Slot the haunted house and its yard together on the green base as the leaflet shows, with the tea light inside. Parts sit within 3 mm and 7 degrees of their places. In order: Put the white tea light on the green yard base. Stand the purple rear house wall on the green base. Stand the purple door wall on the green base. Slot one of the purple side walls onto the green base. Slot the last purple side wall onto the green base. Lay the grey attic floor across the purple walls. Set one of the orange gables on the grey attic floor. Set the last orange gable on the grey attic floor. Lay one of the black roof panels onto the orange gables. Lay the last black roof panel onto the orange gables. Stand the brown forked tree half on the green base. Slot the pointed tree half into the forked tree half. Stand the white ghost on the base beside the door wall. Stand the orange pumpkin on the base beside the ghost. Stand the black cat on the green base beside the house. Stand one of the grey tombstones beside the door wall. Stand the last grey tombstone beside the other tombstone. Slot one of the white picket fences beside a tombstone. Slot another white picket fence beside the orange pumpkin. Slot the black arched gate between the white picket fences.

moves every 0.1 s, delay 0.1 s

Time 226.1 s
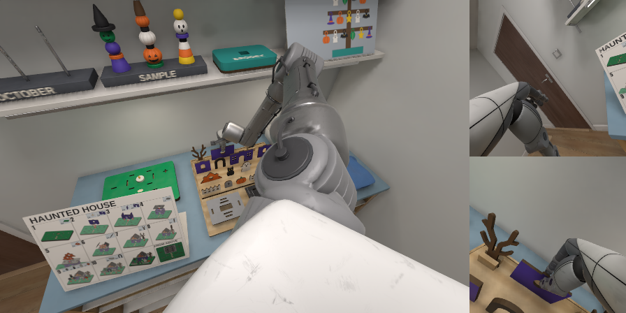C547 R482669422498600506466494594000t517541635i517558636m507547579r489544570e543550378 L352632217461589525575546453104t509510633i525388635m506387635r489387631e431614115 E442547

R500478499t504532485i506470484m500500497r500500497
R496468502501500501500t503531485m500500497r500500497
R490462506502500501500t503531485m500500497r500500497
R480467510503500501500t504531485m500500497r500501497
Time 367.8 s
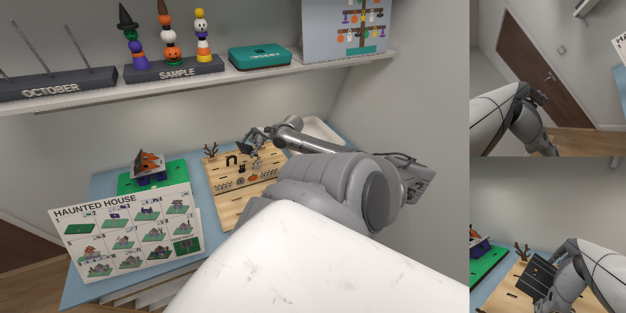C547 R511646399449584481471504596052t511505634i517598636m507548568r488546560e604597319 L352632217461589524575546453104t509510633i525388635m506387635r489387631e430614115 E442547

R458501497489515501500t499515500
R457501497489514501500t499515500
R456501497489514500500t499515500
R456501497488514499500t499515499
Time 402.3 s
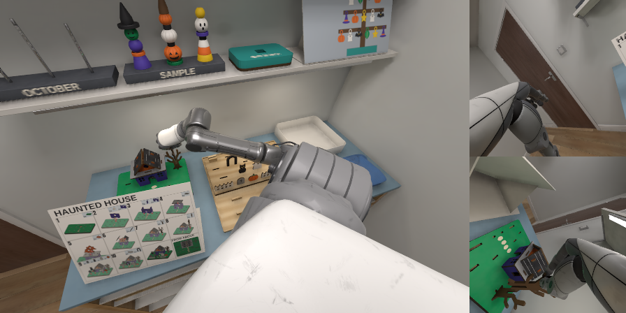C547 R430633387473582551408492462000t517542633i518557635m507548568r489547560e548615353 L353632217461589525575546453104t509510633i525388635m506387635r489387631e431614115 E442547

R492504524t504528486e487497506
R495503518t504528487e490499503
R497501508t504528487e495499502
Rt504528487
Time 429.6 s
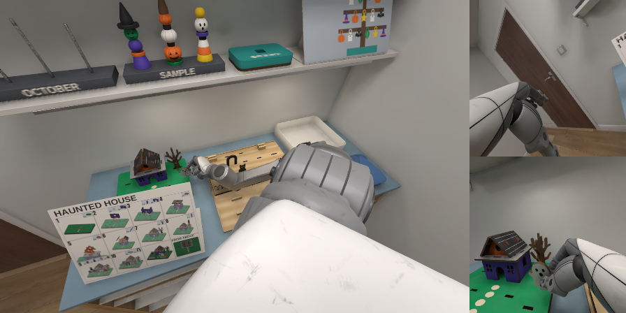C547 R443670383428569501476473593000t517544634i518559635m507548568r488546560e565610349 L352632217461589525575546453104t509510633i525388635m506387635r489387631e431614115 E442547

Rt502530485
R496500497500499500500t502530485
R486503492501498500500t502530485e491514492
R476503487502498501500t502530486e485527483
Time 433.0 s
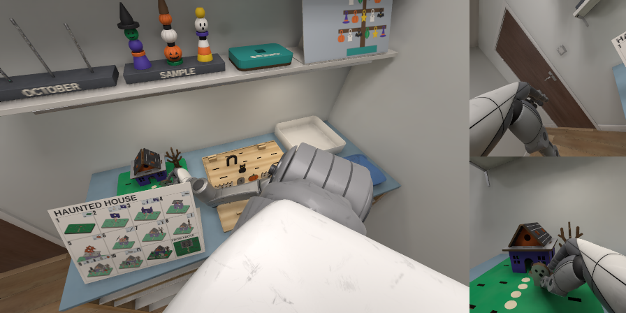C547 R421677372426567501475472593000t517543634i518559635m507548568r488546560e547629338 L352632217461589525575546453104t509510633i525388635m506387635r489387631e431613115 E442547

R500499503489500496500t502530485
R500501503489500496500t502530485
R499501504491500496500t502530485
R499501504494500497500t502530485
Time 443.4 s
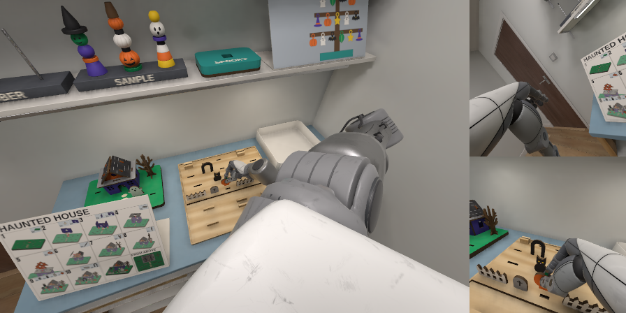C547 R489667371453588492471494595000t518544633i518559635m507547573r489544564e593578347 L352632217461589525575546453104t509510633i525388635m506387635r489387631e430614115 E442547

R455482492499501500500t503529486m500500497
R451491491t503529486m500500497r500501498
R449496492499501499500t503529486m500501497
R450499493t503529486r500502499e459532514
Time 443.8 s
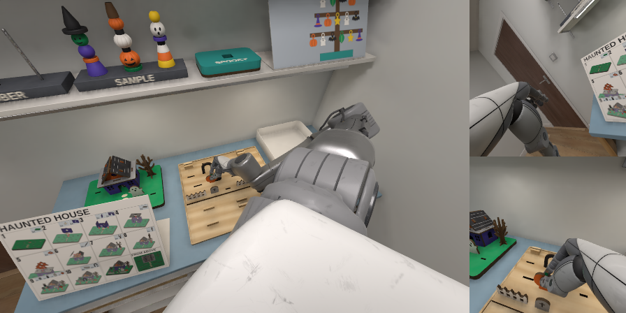C547 R471659368453588491473495596000t517544634i518559635m507548570r489545561e582582355 L352632217461589524575546453104t509510633i525388635m506387635r489387631e431614115 E442547

R449500494497500499500t503529486
R449501496495500498500t503529486
R449502498494499498500t503529486
R449503499494499498500t503529486e451516511
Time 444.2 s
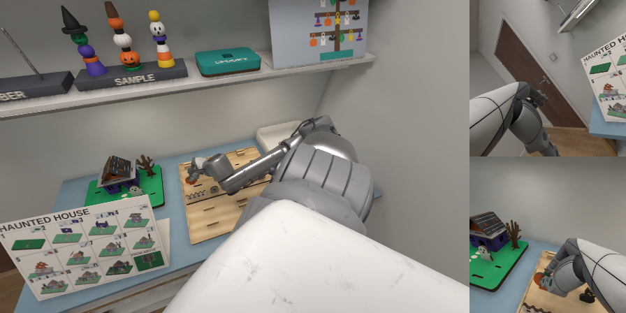C547 R449660366455588488473500596000t517544634i518559635m507549568r489547560e564595361 L352632217461589524575546453104t509510633i525388635m506387635r489387631e431614115 E442547

R450503500493499498500t503529486
R449503501492499497500t503529486
R449504501492500497500t503529486
R450505500493500497500t503529486
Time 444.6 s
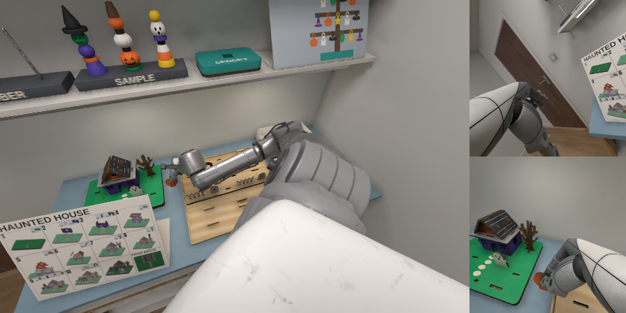C547 R427662366458588477472511595000t517544634i518559635m507549568r489547560e543601364 L352632217461589524575546453104t509510633i525388635m506387635r489387631e431614115 E442547

R453509500495500498500t503529486e450508499
R457513500496500499500t503529486
R471519500497500499500t503529486
R486522500498500499500t503529486
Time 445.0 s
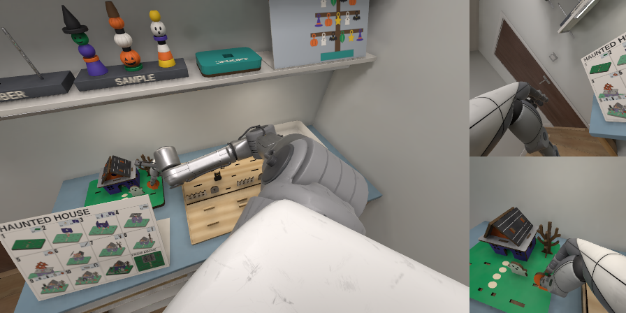C547 R407666365462587469472521594000t517544634i518559635m507549568r489547560e522605364 L353632217461589525575546453104t509510633i525388635m506387635r489387631e431614115 E442547

R496516501t503529486
R501508500t503529486
R502503500t503529486
R501501500t503529486
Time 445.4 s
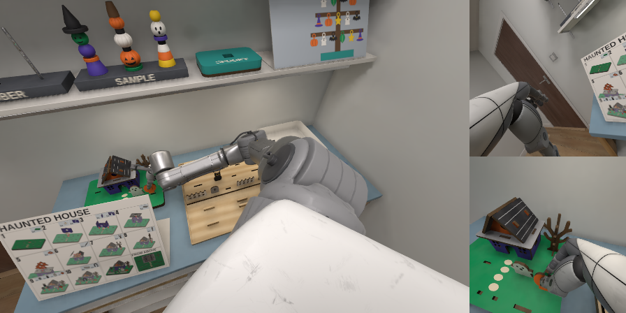C547 R402673365463587467472523593000t517544634i518559635m507549568r489547560e517609361 L353632217461589525575546453104t509510633i525388635m506387635r489387631e431613115 E442547

Rt503529486
Rt503529486
Rt503529486
Rt503529486
Rt503529486
R501503499501499500500t503529486
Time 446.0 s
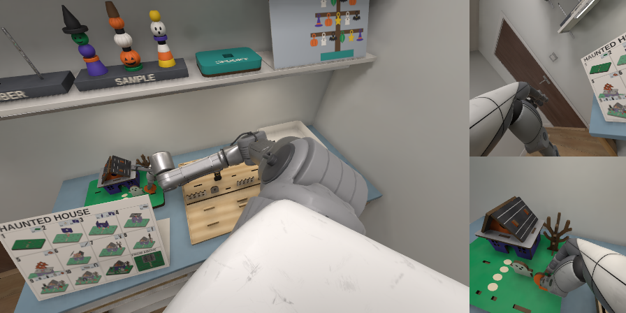C547 R402674366462587467472523593000t517544634i518559635m507549568r489547560e517609361 L353632217461589525575546453104t509510633i525388635m506387635r489387631e431613115 E442547

R501507498502499500500t502529486
R500508499502499500500t502529486
R500505502t502529486
R500502503501500501500t502529486
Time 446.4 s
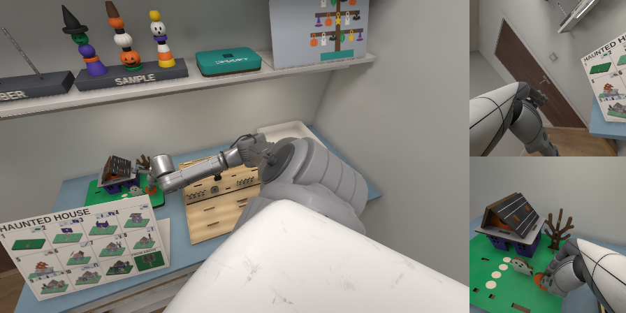C547 R402677365463588469471521593000t517544634i518559635m507549568r489547560e517610360 L353632217461589525575546453104t509510633i525388635m506387635r489387631e431613115 E442547

R500500503503500501500t502529486
R501500500507500502500t502529486
R502499497511500504500t502529486e504509493
R503500494513500505500t502529486
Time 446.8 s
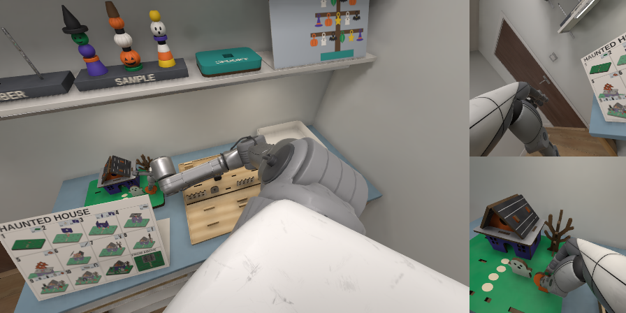C547 R402677366461589475470514594000t517544633i518559635m507549568r489547560e517612359 L353632217461589525575546453104t509510633i525388635m506387635r489387631e431613115 E442547

R503501493512500505500t502529486
R503502493510500504500t502529486
R503502495508500504500t502528486
R502502497505501502500t502528486i506471484
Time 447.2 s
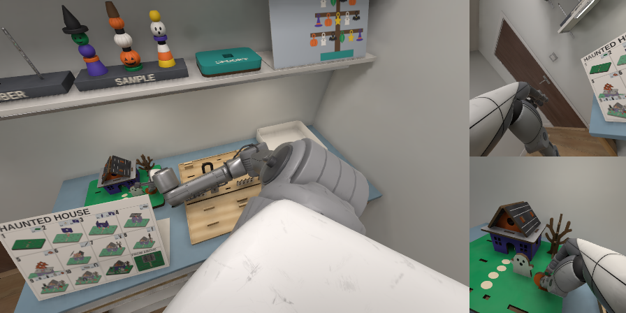C547 R402677364456589489470497595000t518544633i518560635m507549568r489547560e519617355 L353632217461589525575546453104t509510633i525388635m506387635r489387631e431613115 E442547

Rt502528486
R501499499500500501500t502528486
Rt502528487
R501499500t502528487
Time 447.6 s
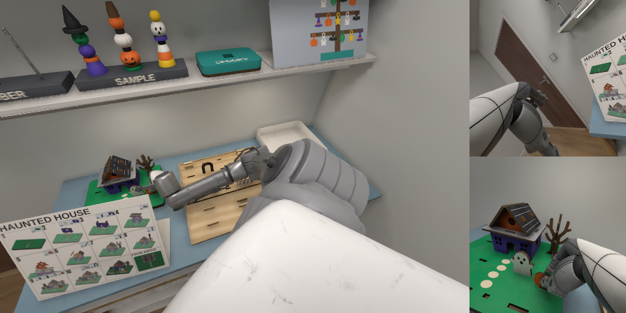C547 R403678364455589492470494595000t518544633i518559635m507549568r489547560e520619353 L353632217461589525575546453104t509510633i525388635m506387635r489387631e431613115 E442547

Rt502528487
R501499499501500500500t502528486
R502499497505499502500t502529486
R503500495508499503500t502529487
R503502496506500502500t502529487
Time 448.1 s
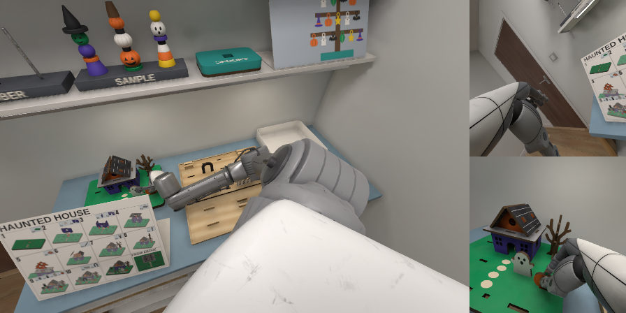C547 R403678364454588494470490595000t517544633i518559635m507549568r489547560e521619352 L353632217461589525575546453104t509510633i525388635m506387635r489387631e431613115 E442547

R501502498503500501500t502529486
Rt502529486
R501501500t502529486
R501500500t502529486
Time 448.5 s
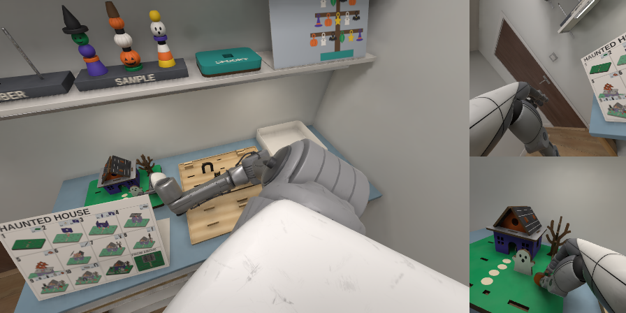C547 R403679363452588499470484594000t517544634i518559635m507549568r489547560e521621351 L353632217461589525575546453104t509510633i525388635m506387635r489387631e431614115 E442547

Rt502529486
Rt501522490i504478489
R501498500t500508497i501492497
Rt500499500i499500500
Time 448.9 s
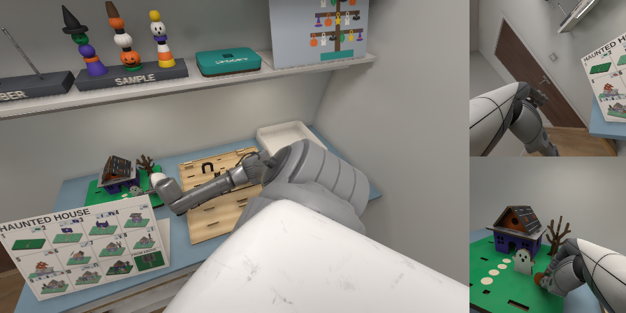C547 R403679363452588499470484594000t517544634i518559635m507549568r489547560e521621350 L353632217461589525575546453104t509510633i525388635m506387635r489387631e431613115 E442547

Ri499500500
Ri500501500
Rt500500499
Rt500498499i500503499
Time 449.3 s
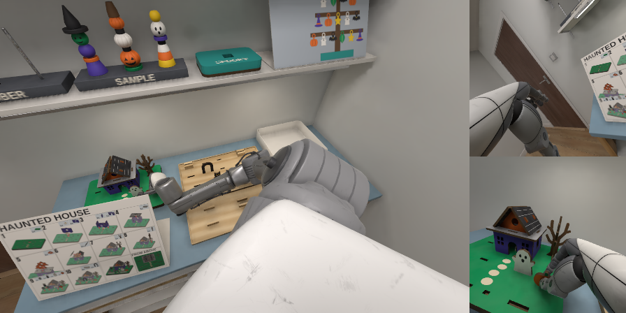C547 R403679363452588499470484594000t517541634i517561635m507549568r489547560e521621350 L353632217461589525575546453104t509510633i525388635m506387635r489387631e431613115 E442547

R501497500t499492500i499506500m500499503r500499503
R502495500t499492500i499508500m500498505r500499505e500496504
R508488503t499495501i499504501m500499508r500499506e506492509
R515481508r500499506e514488512
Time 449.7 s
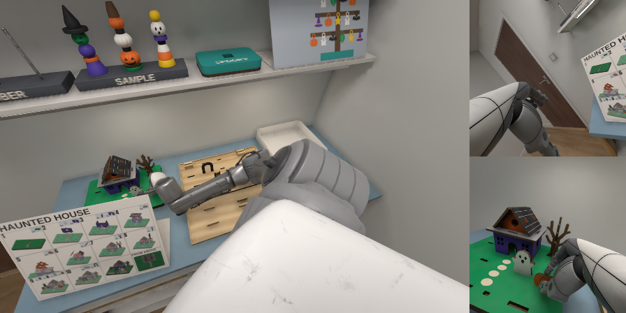C547 R403678363452588499470484594006t516535634i517567635m507547571r489546563e521621351 L353632217461589525575546453104t509510633i525388635m506387635r489387631e431614115 E442547

R523476515i500499500m500501504r500499505e522483516
R528474522500500499500m500500502r500498504e526477519
R533479529500500496500i500499500m500500502e526473520
R535486532501500492500m500500502e522470520
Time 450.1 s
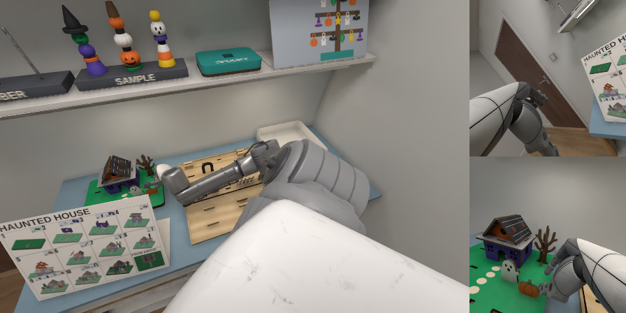C547 R412668369452588500470484594008t516534634i517568635m507547577r489544570e530614358 L353632217461589525575546453104t509510633i525388635m506387635r489387631e431613115 E442547

R540491527502501488500m500500502e521469519
R545492519502501485500m500500502
R549492510502501483500
R551492505503501483500
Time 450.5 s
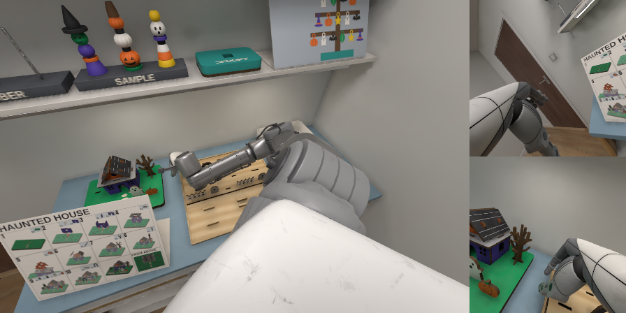C547 R429664380467594502468487594008t516534634i517568636m507547579r489543571e540601365 L353632217461589525575546453104t509510633i525388635m506387635r489387631e431613114 E442547

R551493502503501482500e517472510
R550494501503501482500e515472509
R550494501503501483500
R550494501503502484500
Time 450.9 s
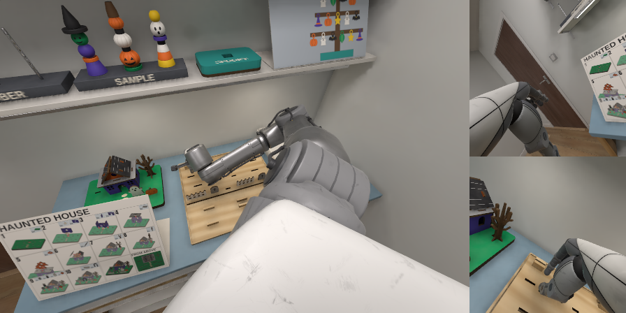C547 R451661382491599506467491594007t516534634i517568636m507547580r489543571e549589369 L352632217461589525575546453104t509510633i525388635m506387635r489387631e431614115 E442547

R548495501502502486500
R543498501501501488500
R532504501501500492500
R520509500501500495500
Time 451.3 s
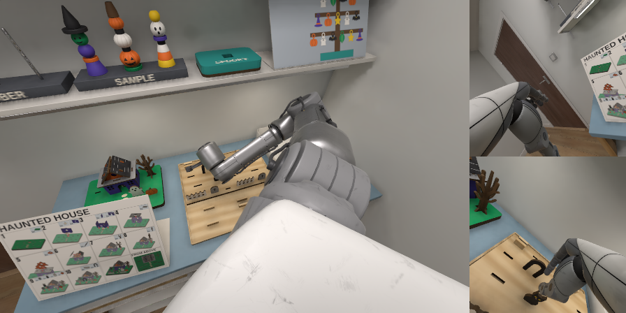C547 R472660383510599510467494594007t516534634i517568636m507547580r489543571e557579370 L352632217461589525575546453104t509510633i525388635m506387635r489387631e431614115 E442547

R510509500e500500500
R503506499
hold
R501501499
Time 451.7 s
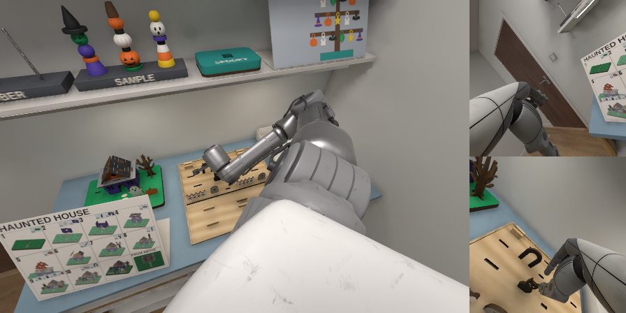C547 R478663384515598511467495594007t516534634i517568636m507547580r489543571e559579370 L352632217461589525575546453104t509510633i525388635m506387635r489387631e431614115 E442547

hold
hold
hold
R500499499e496496503
Re490486508
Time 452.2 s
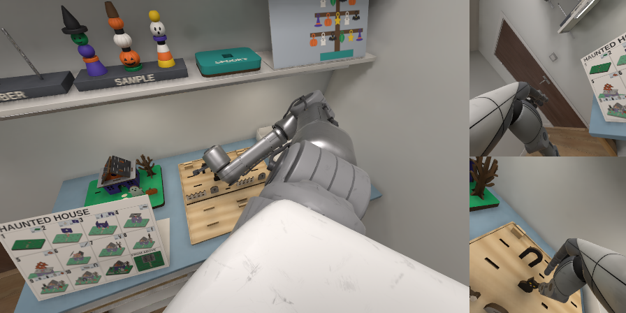C547 R478664384515598511467495594007t516534634i517568636m507547580r489543571e559579370 L352632217461589525575546453104t509510633i525388635m506387635r489387631e431614115 E442547

R500499499e487478511
Re483477511
Re484478510
Re484479509
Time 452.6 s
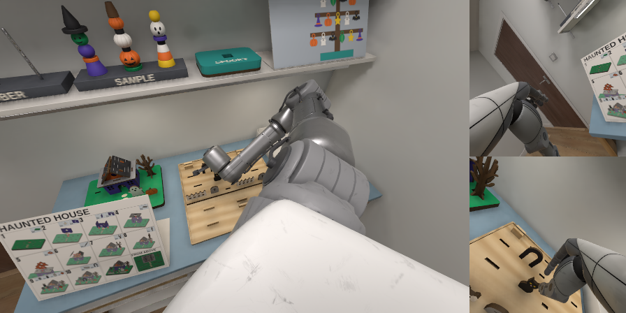C547 R478664384515598511467494594007t516534634i517568636m507547580r489543571e554571373 L352632217461589525575546453104t509510633i525388635m506387635r489387631e431614115 E442547

Re485480508
Re484482507
hold
Re494495502
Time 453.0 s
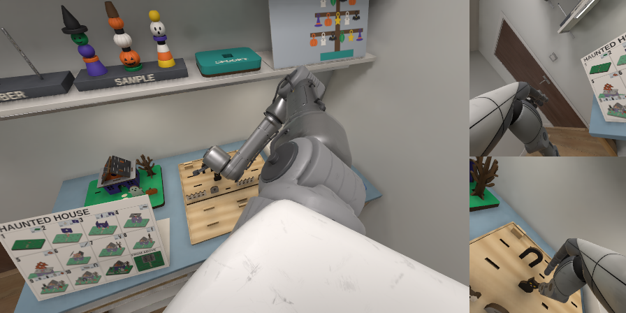C547 R478664383515598511467494594007t516534634i517568636m507547580r489543571e547563377 L352632217461589525575546453104t509510633i525388635m506387635r489387631e431614115 E442547

hold
hold
hold
R501511499
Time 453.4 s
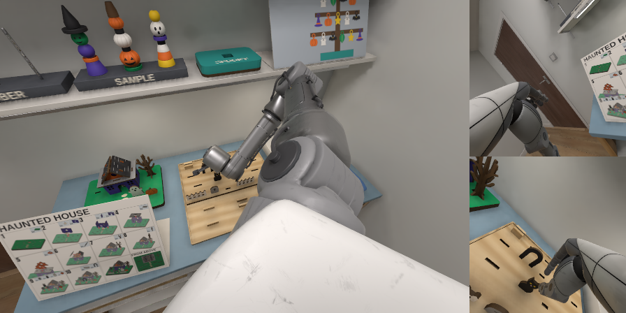C547 R478664383515598511467495594007t516534634i517568636m507547580r489543571e546562377 L352632217461589525575546453104t509510633i525388635m506387635r489387631e431613115 E442547

R500523499500501500500
R500526499
R500521499
R501512499
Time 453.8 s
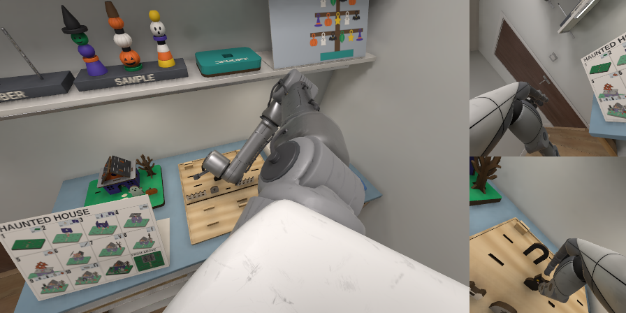C547 R477671384515598510468495595007t516534634i517568636m507547580r489543571e544568377 L352632217461589525575546453104t509510633i525388635m506387635r489387631e431613115 E442547

R501504499
hold
hold
Rt500502500i500498500
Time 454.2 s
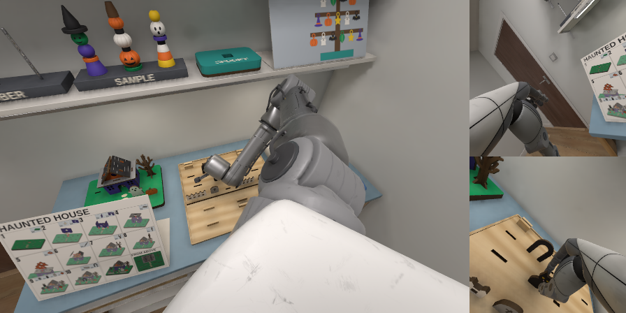C547 R478675383515598510468495595007t516534634i517568636m507547580r489543571e543570377 L352632217461589525575546453104t509510633i525388635m506387635r489387631e431613115 E442547

R500500500t501505500i501495500
Ri501495500
Rt501505500i501495500
R501499499t501504500i500495500
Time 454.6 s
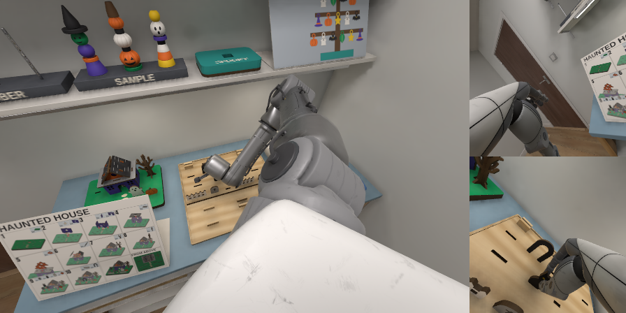C547 R477675383515598510468495595001t516538634i518563636m507547580r489543571e543570376 L352632217461589525575546453104t509510633i525388635m506387635r489387631e431613115 E442547

Rt501504500i500495500
Rt501504500i501494500
Rt500506498i501493497
Rt502518492i504481491m500500497r500501498
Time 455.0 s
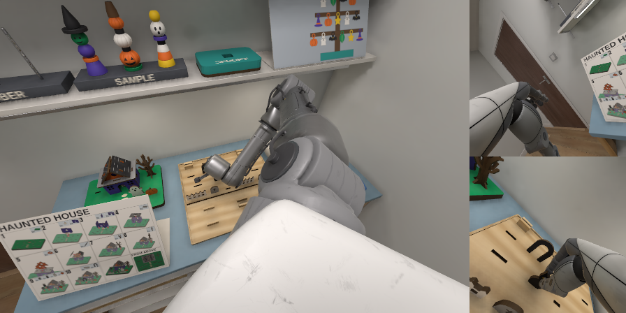C547 R477675383515598510468495595000t517541635i518560637m507547580r489543571e543570377 L352632217461589525575546453104t509510633i525388635m506387635r489387631e431614115 E442547

R501497499t503529486i505472484r500500497
R501488499t504531485i505470483m500500496r500500497
R498477499t503529486m500500497r500500497e501483503
R489468496t504530486i505471484m500500497r500500497
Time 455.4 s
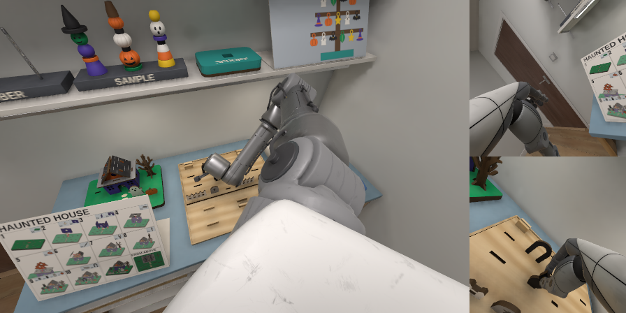C547 R478672383515598510468495595000t517542634i518558635m507547576r489544568e544569376 L353632217461589525575546453104t509510633i525388635m506387635r489387631e431613114 E442547

R478465493t504530486i506471485m500500497r500500497
R464470490499499500500t504530486m500500497r500501497
R453477488499499501500t504530486m500500497r500501497
R448483487t504530485m500500497r500501497e460508504
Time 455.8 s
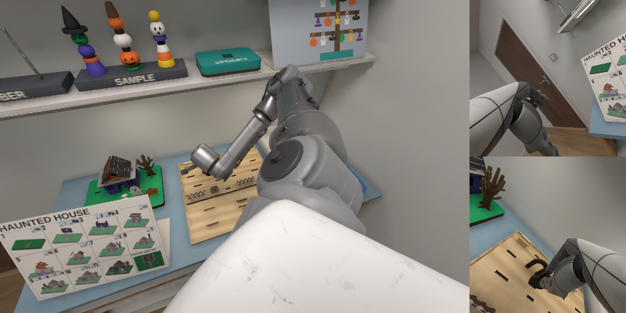C547 R466659381514599510467495594000t517542634i518558635m507547572r489544564e540564378 L352632217461589525575546453104t509510633i525388635m506387635r489387631e431614115 E442547

R447486487500499501500t504530485m500500497e455509502
R447487486499499501500t504530485m500501497r500501498
R447487486t503529486
R447487486t503529486i506470484r500502499
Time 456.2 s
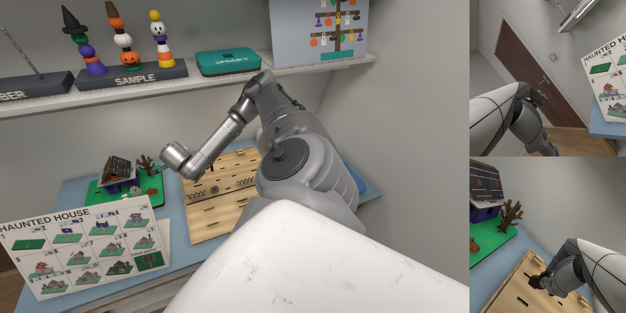C547 R443653375513599509466496594000t517543634i518558635m507548569r489545561e522568379 L353632217461589524575546453104t509510633i525388635m506387635r489387631e431614115 E442547

R447487486500499501500t503529486e452506493
R447487486t503529486e452503491
R447487486500499501500t503529486e452504488
R447488486t503529486e452504485
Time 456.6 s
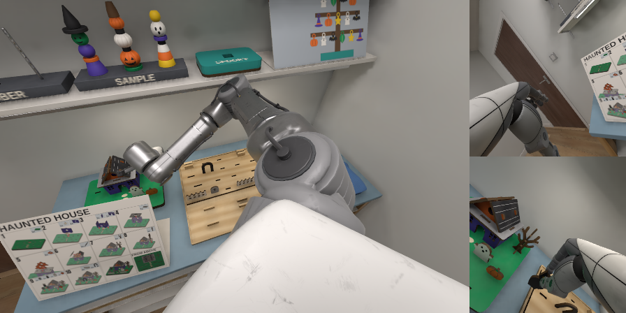C547 R420649369512599508466496594000t517543634i518558635m507548568r489547560e502570376 L353632217461589524575546453104t509510633i525388635m506387635r489387631e431614115 E442547

R449488486500499500500t503529486e453502483
R455489488t503529486e458500483
R464490491501499500500t503529486
R481494495t503529486
